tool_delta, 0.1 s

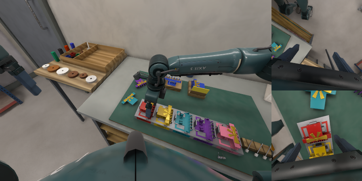R 76 391 286, 1 100 0, 38 -1 93, 107. L -343 205 199, 0 100 0, -100 0 0, 110. Base. Head 0 46. Camera 1310, 0 72 70, 100 0 0

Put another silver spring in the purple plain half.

R500500471500500500500 L500500500 B500500500 E500500
